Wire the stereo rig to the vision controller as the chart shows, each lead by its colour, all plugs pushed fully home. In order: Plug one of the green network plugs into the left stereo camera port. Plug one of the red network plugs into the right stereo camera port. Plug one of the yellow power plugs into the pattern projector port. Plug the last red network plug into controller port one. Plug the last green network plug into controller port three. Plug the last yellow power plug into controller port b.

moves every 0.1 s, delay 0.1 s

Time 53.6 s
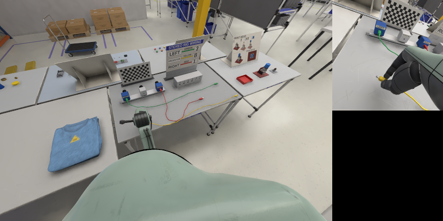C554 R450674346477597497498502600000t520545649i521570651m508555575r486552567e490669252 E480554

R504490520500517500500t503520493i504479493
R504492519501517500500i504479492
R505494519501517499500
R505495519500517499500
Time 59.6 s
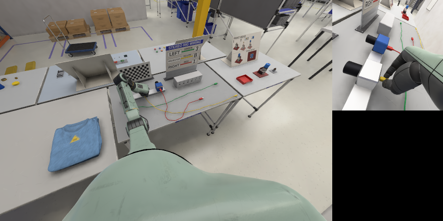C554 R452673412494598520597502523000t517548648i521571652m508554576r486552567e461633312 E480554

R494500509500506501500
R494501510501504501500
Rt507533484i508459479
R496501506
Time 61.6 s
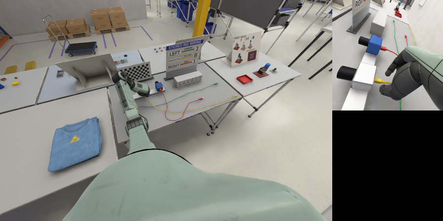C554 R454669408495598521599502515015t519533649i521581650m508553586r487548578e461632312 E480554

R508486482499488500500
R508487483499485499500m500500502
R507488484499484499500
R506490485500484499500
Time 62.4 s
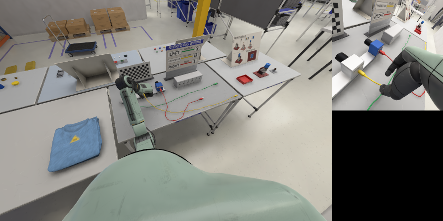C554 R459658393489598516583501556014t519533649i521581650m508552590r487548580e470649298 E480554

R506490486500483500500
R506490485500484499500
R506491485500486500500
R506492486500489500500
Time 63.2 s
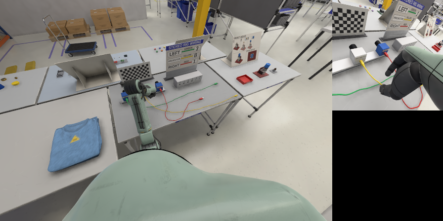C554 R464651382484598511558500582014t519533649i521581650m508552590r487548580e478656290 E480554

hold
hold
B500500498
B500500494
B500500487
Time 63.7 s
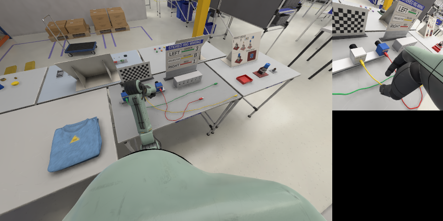C554 R464651382484598511557500582014t519533649i521581650m508552590r487548580e478656289 E480554

B500500479
B500500472
R501500501 B500500466
B500500460
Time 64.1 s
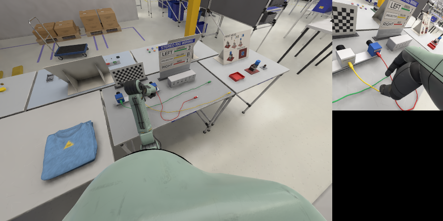C554 R464651382484598511557500582014t519533649i521581650m508552590r487548580e477656289 E480554

R501500500 B500500455
B500500450
B500500445
B500500441
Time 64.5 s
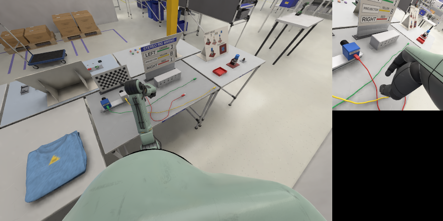C554 R464651382484598511557500582014t519533649i521581650m508552590r487548580e477656289 E480554

R501500500 B500500439
B500500436
B500500434
B500500432
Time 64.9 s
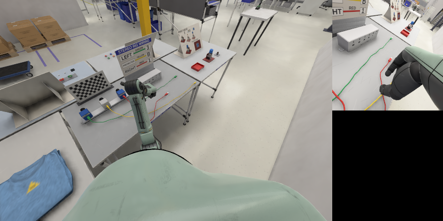C554 R464651382484598511557500582014t519533649i521581650m508552590r487548580e476656289 E480554

B500500433
B500500433
B500500434
B500500436
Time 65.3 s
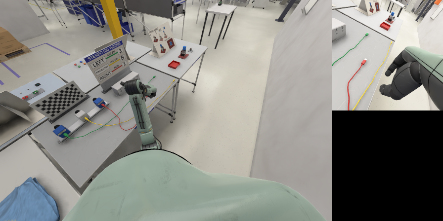C554 R464651382484598511557500582014t519533649i521581650m508552590r487548580e476656289 E480554

B500500439
B500500442
B500500446
B500500451
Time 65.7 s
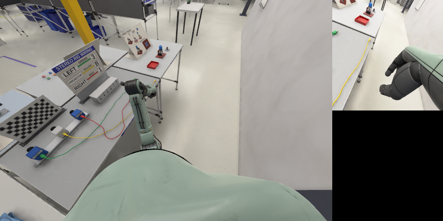C554 R464651382484598511557500582014t519533649i521581650m508552590r487548580e477656289 E480554

B500500456
B500500461
R499500500 B500500467
B500500474
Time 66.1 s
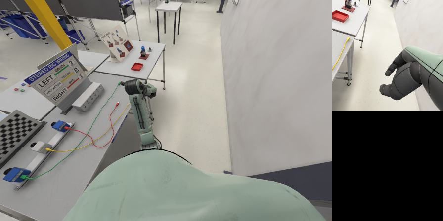C554 R464651382484598511557500582014t519533649i521581650m508552590r487548580e477656289 E480554

R499499499 B500500481
R499499499 B500500487
R498500500
B504500498
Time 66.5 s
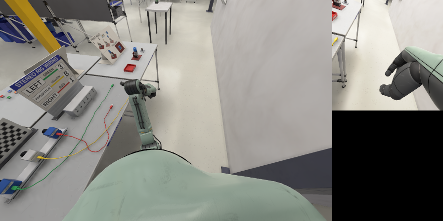C554 R464651382484598511557500582014t519533649i521581650m508552590r487548580e478656289 E480554

B511500497
B521500494
B530500491
B538500488
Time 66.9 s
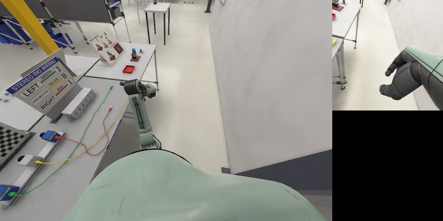C554 R464651382484598511557500582014t519533649i521581650m508552590r487548580e478656289 E480554

B545499486
B551499484
B555499484
B558499483
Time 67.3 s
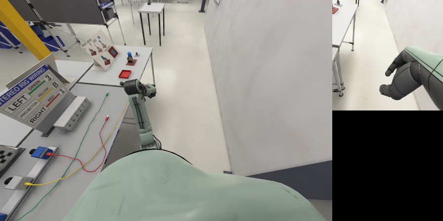C554 R464651382484598511557500582014t519533649i521581650m508552590r487548580e478656287 E480554

B560499482
B560499482
B558499483
B555499484
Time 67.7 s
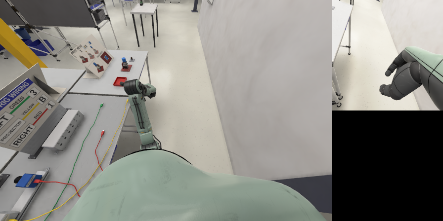C554 R464651382484598511557500582014t519533649i521581650m508552590r487548580e479656286 E480554

R501499499 B550499485
B544499487
B537500489
B529500492
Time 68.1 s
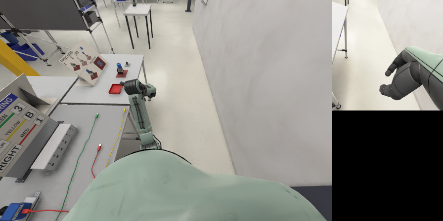C555 R464651382484598511557500582014t519533649i521581650m508552590r487548580e479656287 E480554

B520500493
B511500496
hold
hold
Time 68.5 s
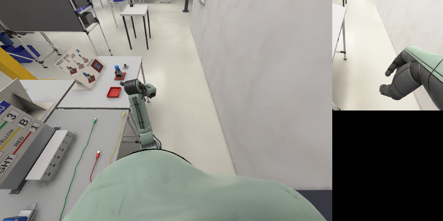C555 R464651382484598511557500582014t519533649i521581650m508552590r487548580e478656289 E480554

hold
hold
hold
hold
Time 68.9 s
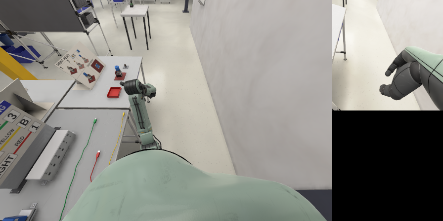C554 R464651382484598511557500582014t519533649i521581650m508552590r487548580e478656290 E480554

hold
E502500
E517500
E545500
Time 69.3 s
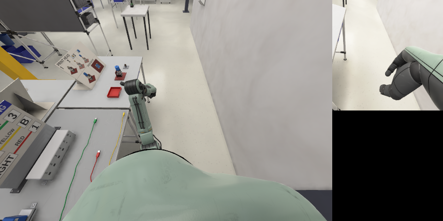C554 R465651382484598511558500582014t519533649i521581650m508552590r487548580e478656290 E480554

E578500
E608500
E627500
E633500
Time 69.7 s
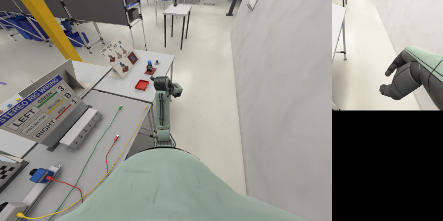C554 R519651384489598516582500557014t519533649i521581650m508552590r487548580e500656293 E500554

E623500
E599500
E564500
hold
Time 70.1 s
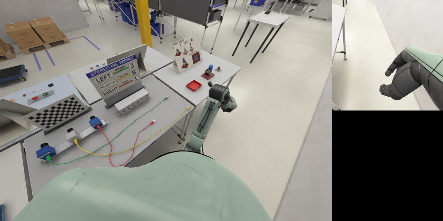C554 R593651354498598519600500510014t519533649i521581650m508552590r487548580e532656283 E529554

hold
hold
hold
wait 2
R492501500499498500500
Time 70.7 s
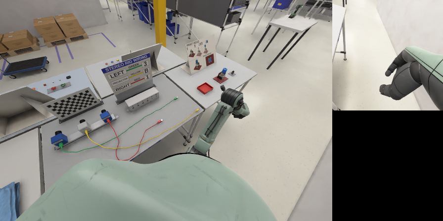C554 R602651347500598519600500502014t519533649i521581650m508552590r487548580e536656281 E534554

R483502501498495500500
R475502501497492500500
R469502501496489499500
R465504501495486499500
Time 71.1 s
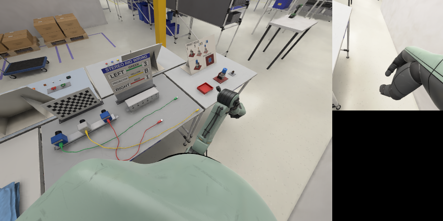C554 R595652347499599516600500509014t519533649i521581650m508552590r487548580e533657280 E534554

R464505501494485499500
R466504502494484499500
R467504502494484499500
R468504502494484499500
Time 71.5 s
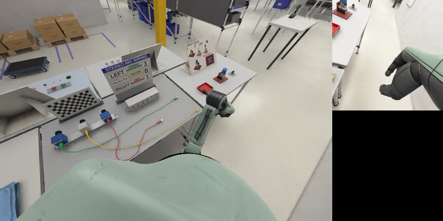C554 R580653347499600508595499531014t519533649i521581650m508552590r487548580e526660277 E534554

R469503501495483498500
R470503501495483498500
R471504501495483497500
R472504502495483497500
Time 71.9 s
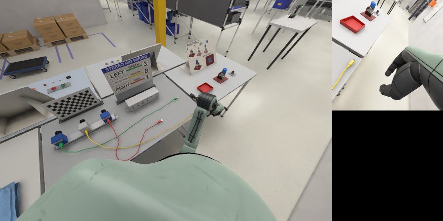C554 R566655348501600499584499554014t519533649i521581650m508552590r487548580e520662275 E534554

R472503502495484497500
R472504501495484496500
R473504500496483496500
R473503500497483496500
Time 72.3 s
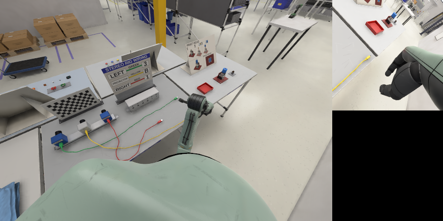C554 R552657348510599492565499576014t519533649i521581650m508552590r487548580e514664271 E534554

R473504500497484496500
R473504501497484495500
R473504501497483495500
R473504500497483495500
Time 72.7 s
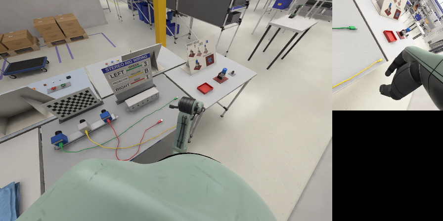C554 R542658348519598491546499589014t519533649i521581650m508552590r487548580e511666268 E534554

R473504499498484495500
R473504499498483495500
R473504500499483495500
R472505500499484494500
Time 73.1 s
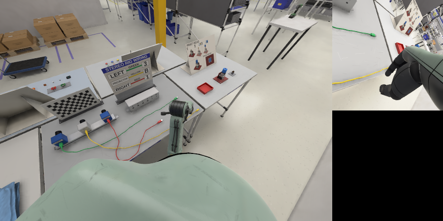C554 R531660348530595493522500598014t519533649i521581650m508552590r487548580e507667263 E534554

R472505499499484494500
R471505499500483495500
R471506499501483495500
R471506499501483495500
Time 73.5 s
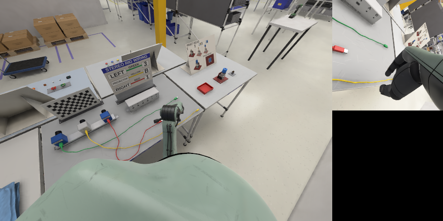C554 R518662348539592501496500600014t519533649i521581650m508552590r487548580e504668257 E534554

R470506499501484495500
R468507499501484495500
R467508499502484495500
R466509498502484495500
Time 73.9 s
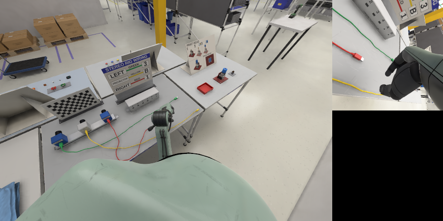C554 R505664348546588513472500596014t519533649i521581650m508552590r487548580e503669250 E534554

R465509498502484495500
R467510499502486496500
R471511499502489497500
R480511499502493499500
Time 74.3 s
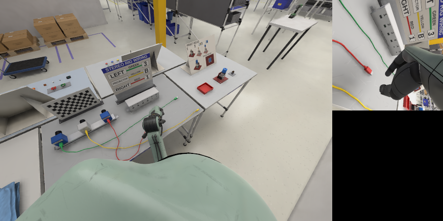C554 R490668349548583527450501587014t519533649i521581650m508552590r487548580e503670245 E534554

R489510500501495500500
R495506500
hold
hold
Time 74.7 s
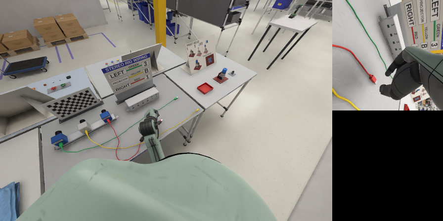C554 R484672349547582532443500582014t519533649i521581650m508552590r487548580e504670241 E534554

hold
R501504504501500500500
R501509508
R501516509501501501500
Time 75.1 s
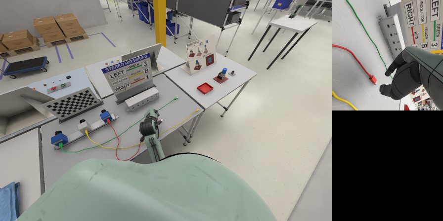C554 R484673350547582533443500582014t519533649i521581650m508552590r487548580e504670241 E534554

R501522509502501502500
R501522506
R501519504502500501500
R501515502
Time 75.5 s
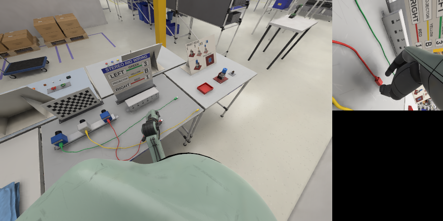C554 R484683353546582534444497583014t519533649i521581650m508552590r487548580e506670238 E534554

R500512500
R500508500500500500500
R500505500
R500503500
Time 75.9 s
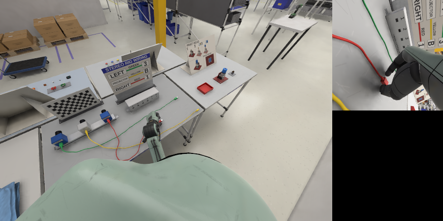C554 R484687354546582534445496583014t518533649i521581650m508552590r487548580e506670236 E534554

hold
Rt502501500i500499500
Rt502505500i500495500
hold
Ri500495500
Rt502505500i501494500
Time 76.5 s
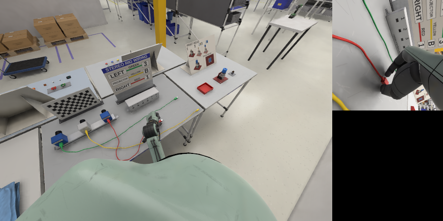C554 R484687354546582534445496583011t518535649i521578650m508552590r487548580e506670236 E534554

Ri501494500
Rt502505500i501493500
Rt501505500i501492499
Rt501505500i501491499
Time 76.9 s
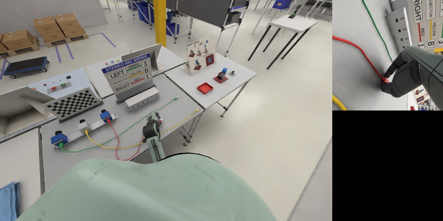C554 R484687354546582535444496583004t519540649i521574651m508552590r487548580e506670236 E534554

Rt501501500i501495499
Rt502508497i502488496m500500498r500500498
Rt503517494i504480492m500499496r500500496
Rt503523491i505475490
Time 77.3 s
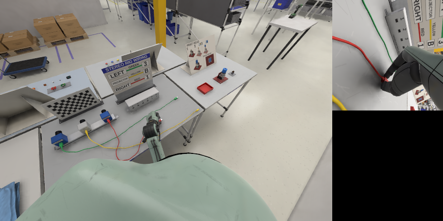C554 R484687354546582535444496583002t519541649i521571651m508553589r487548579e506670236 E534554

Rm500500496r500500496
Rm500500496r500500497
Ri501475490m500500496r500500497
Rt504520493m500500496r500501497
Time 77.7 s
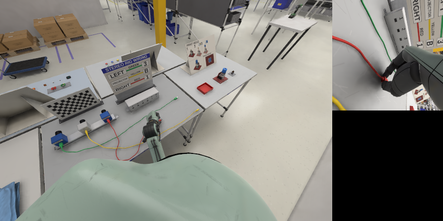C554 R484686354546582535445495583000t518544648i526571651m508552584r487548574e506670236 E534554

R499504499
R499497500t506520493m500500496r500501497
R497489501499498500500
R494482503500493500500t506517494i500478491m500501497r500501497
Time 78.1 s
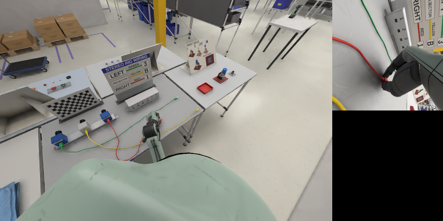C554 R484686354546582535445496583000t518543648i525570651m508552579r487550571e506670237 E534554

R491480503500488500500t505511497i499485495
R489482503500485500500t505510498i500487496m500502498r500501498
R487484503500484500500t503513496i502485495r500501499
R486488503500483500500t502516495i503483494
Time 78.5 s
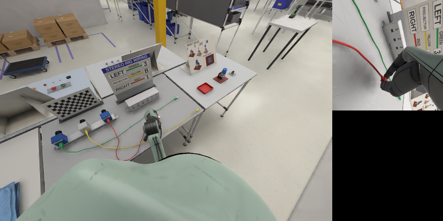C554 R480678355540582542432496573001t521541649i521570651m508553576r486551568e505670240 E534554

R486490503500483500500t502519494i503481493
R487492503500483501500t502521493i504479492
R487494503500483501500t502523492i504477491
R486496503499483500500
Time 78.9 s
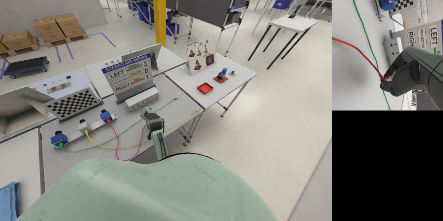C554 R472673357526581552414496550001t521542649i522570651m508554575r486551567e504670246 E534554

R486497503499483500500
R486497503500482501500
R487498503500482501500
R487499504500483501500
